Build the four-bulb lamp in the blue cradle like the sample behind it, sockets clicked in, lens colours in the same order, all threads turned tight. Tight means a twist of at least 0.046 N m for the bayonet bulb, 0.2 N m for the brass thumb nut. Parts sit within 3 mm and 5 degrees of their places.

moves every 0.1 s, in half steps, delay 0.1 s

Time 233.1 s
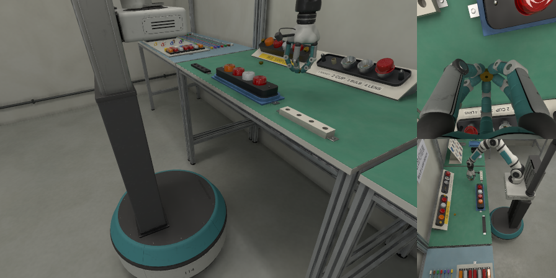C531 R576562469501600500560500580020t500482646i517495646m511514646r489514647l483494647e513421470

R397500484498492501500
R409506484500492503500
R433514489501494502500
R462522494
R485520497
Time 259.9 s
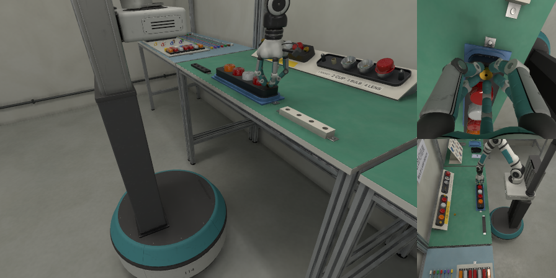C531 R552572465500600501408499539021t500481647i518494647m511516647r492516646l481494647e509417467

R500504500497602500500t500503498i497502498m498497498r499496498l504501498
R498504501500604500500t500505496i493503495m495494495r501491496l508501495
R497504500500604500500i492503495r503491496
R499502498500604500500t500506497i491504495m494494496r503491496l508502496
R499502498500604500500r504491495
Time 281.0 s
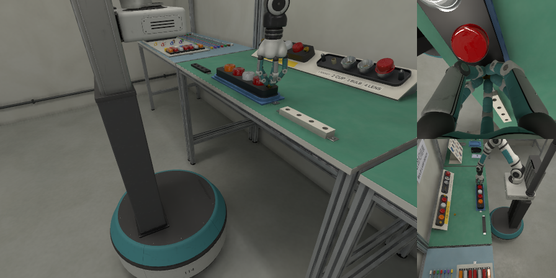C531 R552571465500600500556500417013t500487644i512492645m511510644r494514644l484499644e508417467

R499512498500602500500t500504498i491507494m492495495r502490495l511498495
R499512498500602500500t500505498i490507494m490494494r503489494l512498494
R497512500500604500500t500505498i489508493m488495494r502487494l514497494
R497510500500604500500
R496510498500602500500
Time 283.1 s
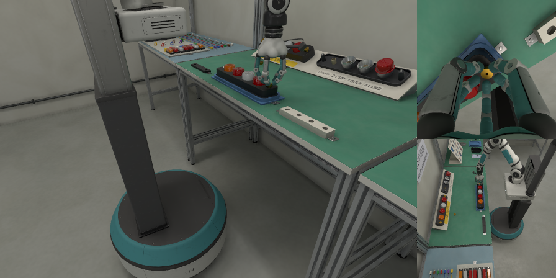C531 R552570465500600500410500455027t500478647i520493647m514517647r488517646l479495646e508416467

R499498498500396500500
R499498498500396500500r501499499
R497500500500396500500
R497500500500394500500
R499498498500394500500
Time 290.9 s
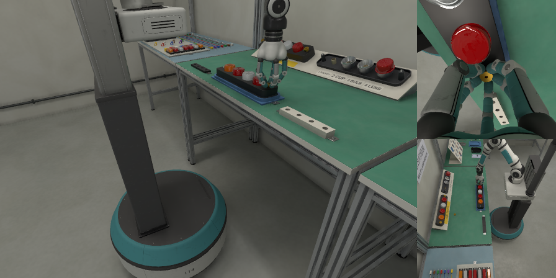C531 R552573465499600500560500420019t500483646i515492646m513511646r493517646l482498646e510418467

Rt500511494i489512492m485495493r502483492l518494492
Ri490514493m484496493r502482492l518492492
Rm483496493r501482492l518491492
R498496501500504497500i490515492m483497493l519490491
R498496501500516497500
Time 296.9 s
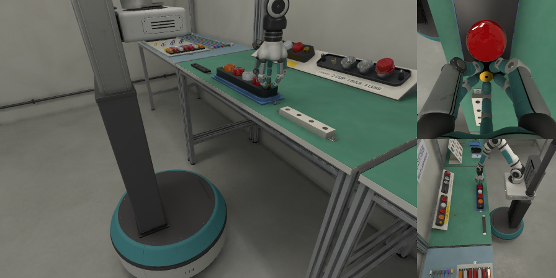C531 R552573465500600500588500453027t500478647i521493646m513517647r488518646l479493647e509418467

hold
Rt500504500i497501500m497497500r501498500l503501500
Rt500505500i496501500m497496500r502496500l505502500
Rt500505500i495502500m497496500
Rt500501500i495502500m499499500r502496500l505502500
Rt500504498i495502497m496495497r503496498l506502497
Rt500511494i486505491m490486491r509488492l515505491
Rt500517490i478507485m485479484r514481485l523507484
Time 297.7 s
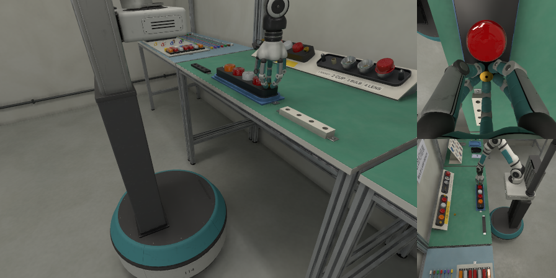C531 R552573465500600500588500453021t500482647i517494647m511515647r489515647l483494647e509418467

Rt500518489i476508484m484478483r514480484l524508483
R500498500500516500500
R500498500500544500500m485478483
R499498498500562500500m485479483
R499498498500568500500i478511484m483480483r511479485l523506485
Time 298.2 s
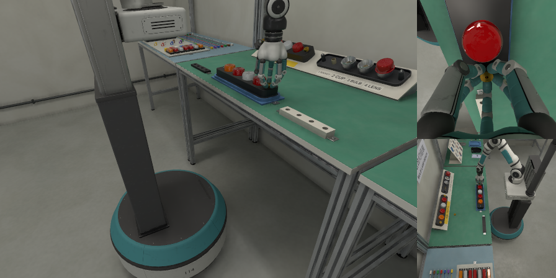C531 R552573465500600500580500440018t500483646i516492646m512513647r492515646l484496646e510418467

R499496498500552500500i479514484m481482483r508477486l523503486
R499496498500524500500i480515485m480484484r505476486l524499486
Ri481516486m479486485r504475486l526497485
Ri482516486m478486485r504474485l526495485
hold
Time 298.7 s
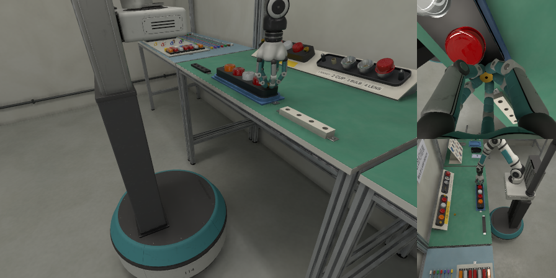C531 R552573465500600500554500416018t500483646i514491645m514510646r494516645l483499646e510418467

Ri482518486m477487485r504474485l526494485
hold
Ri482518485m476488485r507476485l527493485
hold
Ri481517485m475489484l527493484
hold
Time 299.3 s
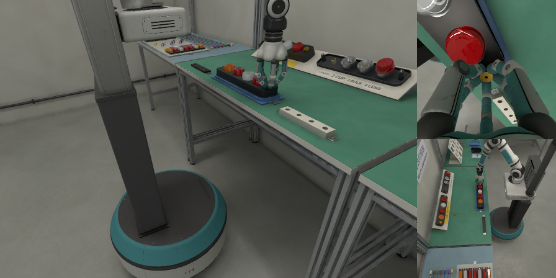C531 R552573465500600500554500416018t500483646i515494646m513511646r490514646l483497646e510418467

hold
R499494498500504500500t500509495i489507493m488492493r505488493l514500493
R499492498t500501500i500499500m500499500r501500500l500501500
R497488500t500499500m501500500r500501500l500500499
R497482500i501500500m500501500l500499500
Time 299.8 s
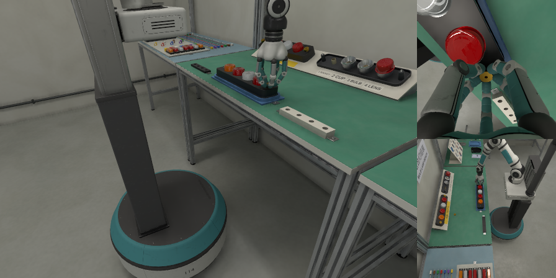C531 R552573465500600500554500416020t500482647i516493646m514511646r490515646l482497647e509418467

R497470500t500500499m499501499r499500499l500499499
R498460504500498500500t500498500i502500500m501503500r498501500l498499500
R501460524500490500500t500494500i506499500m502507500r496505500l495497500
R505466549500482500500t500492500i508498500m503509500r495506500l493496500
R510478575500474500500m502507500r496505500
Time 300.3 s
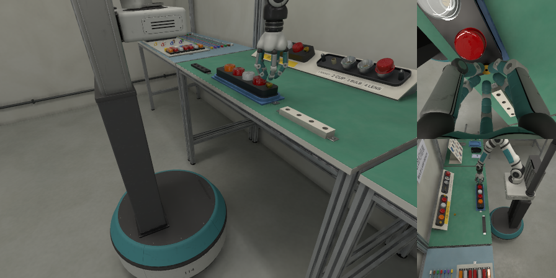C531 R552564469500600500557500418028t500478646i520493646m515516646r487518646l479494646e503412470

R512490594500466500500i504499501r498503501
R513496601500462500500
R512498600500462500500
R512498600502462499500
R513498601502462499500m499501500
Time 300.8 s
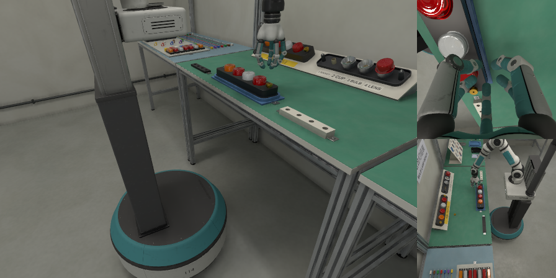C531 R556562495500600499581500441038t500473646i525491647m516521646r484522647l474492646e503413485

R512498600501464502500
R512498600501464502500
R513498599502462499500
R513500599502462499500
R514498600503462500500
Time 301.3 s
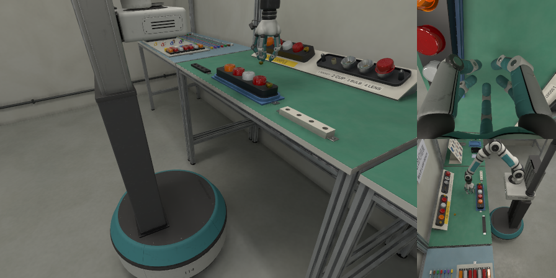C531 R560562523500600499597500474038t500473646i525491647m515522646r484522647l474492646e504419499

R513498599503462500500
R513498599502464499500
R512498600500464500500
R512498600500462500500
R513498599502462499500
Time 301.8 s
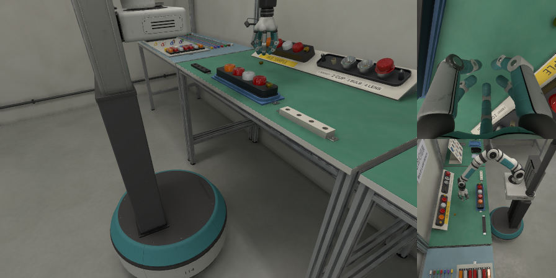C531 R564562552500600499599500510038t500473646i525491647m515522646r484522647l474492646e505428513

R515498597503464500500
R513498599503464500500
R513502599502462499500
R512506597502462499500
R511520583500468500500
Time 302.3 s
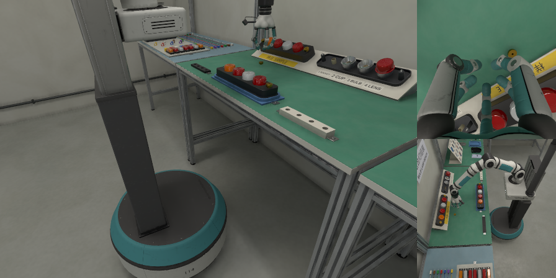C531 R568562578500600499591500542038t500473646i525491647m515522646r484522647l474492646e506440523

R509532564502474499500
R505536536503482500500
R501530514
R498518501502498499500
hold
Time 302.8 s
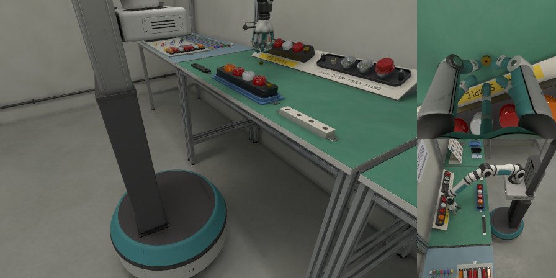C531 R570571593499600499580501560038t500473646i525491647m515522646r484522647l474492646e507456531

hold
hold
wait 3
R499498496
hold
R500498497
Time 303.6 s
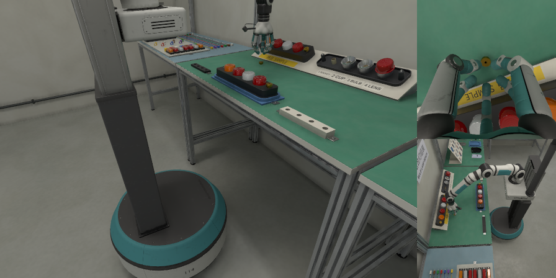C531 R570572593500600500580500560038t500473646i525491647m515522646r484522647l474492646e507456531

hold
hold
R498516497
R498536497
R499546496
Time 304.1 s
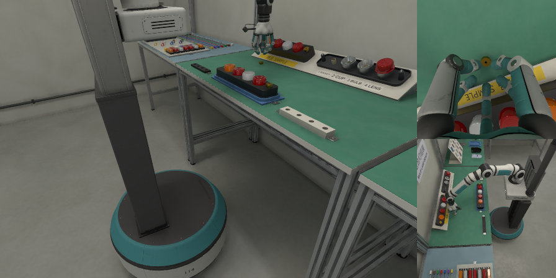C531 R570573593500600500580500560038t500473646i525491647m515522646r484522647l474492646e508458531

R499546496
R499538496
R499528498
R499512498
hold
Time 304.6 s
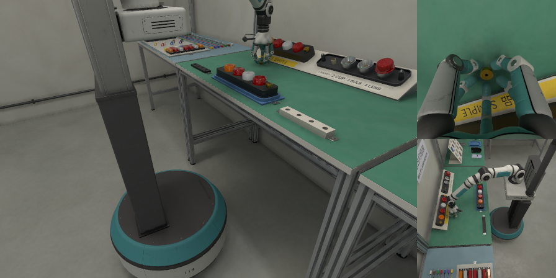C531 R570585593500600500580500560038t500473646i525491647m515522646r484522647l474492646e509466532

R498498497
hold
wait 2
Rt500503501i496502500m499498501r502497500l502501501
Rt500506501i493503500m497495501r504494500l506502501
Rt500509500i490503500m495492500r506492500l509503500
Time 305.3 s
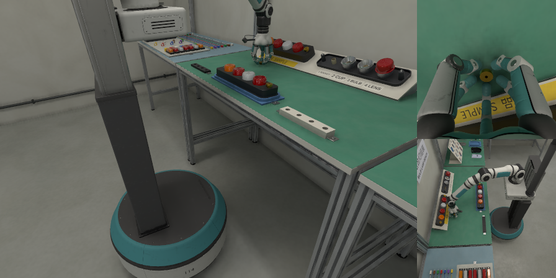C531 R570585592500600500580500560035t500475647i524492647m515521647r485521647l475492647e509466532

Rt500506500i494502500m496495500r503496500l506502500
Rt500506499i494502499m496495499r503495499l506502499
Rt500502499i496501498m498497498r502497498l503501498
Rt500506496i491503495m495493495r506492495l508502495
Rt500510494i486505491m492488492r509488492l513504492
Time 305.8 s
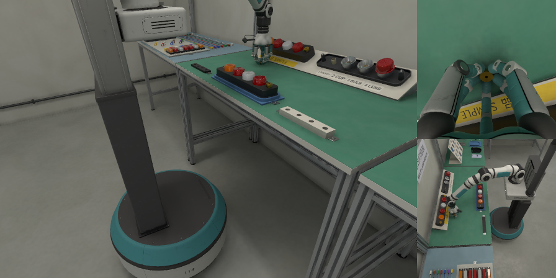C531 R570585592500600500580500560022t500482647i517494647m511515647r489515647l482494647e509466532

R500484497500498500500t500511494i484505491m491488492r510487491l515505492
R499462498500494500500
R498438497500488500500i486505492l514504492
R494420492500480500500
R481420482500474500500
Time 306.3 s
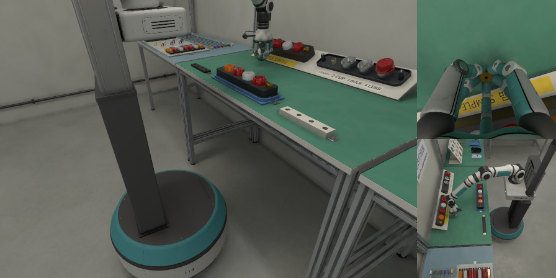C531 R570576592500600500576500565020t500483646i516495646m511514646r489515646l483495646e508457531

R464434467500472500500
R446452450500472500500
R433468436500470500500
R425482429498468501500
R422492429498466501500
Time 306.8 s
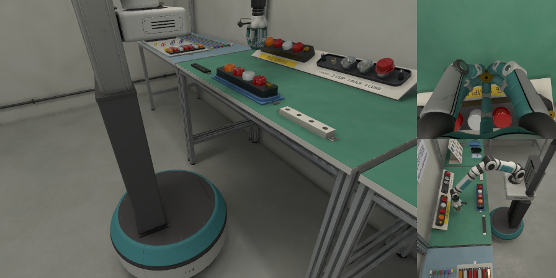C531 R556562580501600500555499584020t500483646i516495646m511514646r489515646l483495646e499432523

R422496429498466501500
R421498427498468501500
R422498426500468500500
R422498426501468502500
R422498429500468503500t500509495m490489492r510487491l514503492
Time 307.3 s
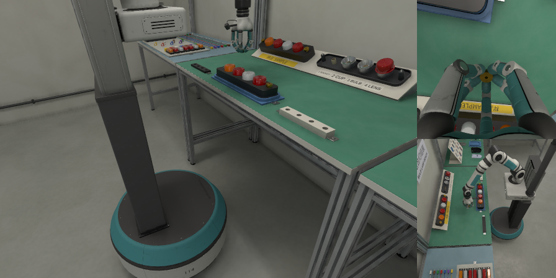C531 R535562561501600500525499597020t500483646i516495646m511514646r489515646l483495646e490417515

R422498429498466501500
R427502432498468501500
R436506441500474500500
R454514457500484500500
R476520476498492501500
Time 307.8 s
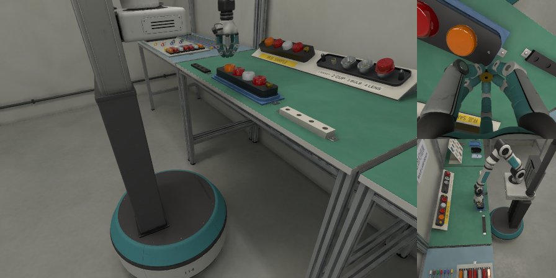C531 R515563543501600501497500600020t500483646i516495646m510514646r489515646l483495646e484410510

R490518490
R496508495
hold
hold
hold
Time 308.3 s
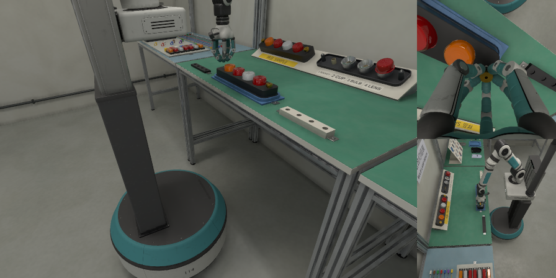C531 R513567541500600500495500600020t500483646i516495646m510514646r489515646l483495646e485411511

R499516498
R499532498
R499528498
R499516498502506499500
R498506497502544499500i485504492m490490493r511488491l514503493
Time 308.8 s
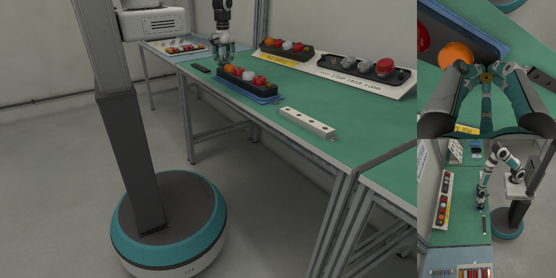C531 R513572542500600500496500600019t500483646i516495646m510514646r489515646l483495646e487414514

R498500497500578500500
R498500497500560500500
R498500497500524500500
hold
hold
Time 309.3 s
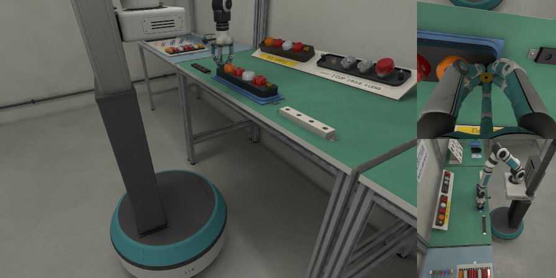C531 R513573542500600500536500593019t500483646i516494646m510514646r490515646l482496646e488415514

R499498496t500508496i488505493m492492494r508489493l512501494
R500496497500496500500t500503499i495502498m497497498r503496498l505500498
R499488498500482500500t500499500i500499500m500501500r500501500l499500500
R499478498500464500500
R499482498500436500500t500500499i500499499m500500499r500501499
R499492498501410502500t500499500i502500500m501501500l499500500
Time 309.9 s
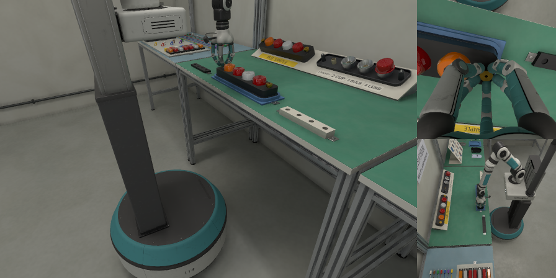C531 R513570542500600499523500597022t500481646i516493647m511516646r489516647l481495646e486414513

R502498499501400502500t500497500i504500500m502502500r498501500l498499500
R500498497500400500500t500497501m502502501
R498498497502398499500i503500500l499498500
R499498498502398499500
R500498497500398500500
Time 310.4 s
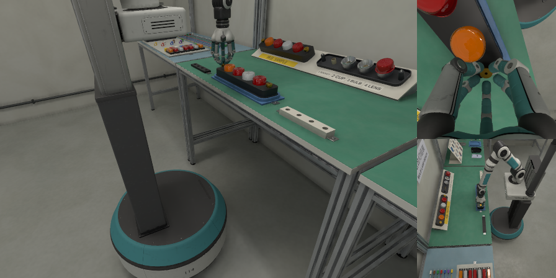C531 R513570542500600500429500570026t500479647i520493646m512517647r488517646l480494646e486413512

R499498498500398500500
R499498498500398500500r500501501
R499498498500398500500
R499500498500398500500
R499500496500398500500
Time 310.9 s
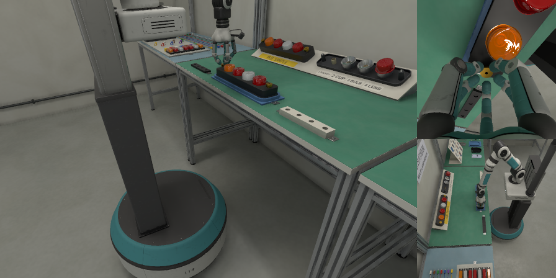C531 R513570542500600500402500481027t500478647i521493647m512517647r487518647l480493646e486413513

R499498496502418499500
R499498498502458499500
R499498498
hold
hold
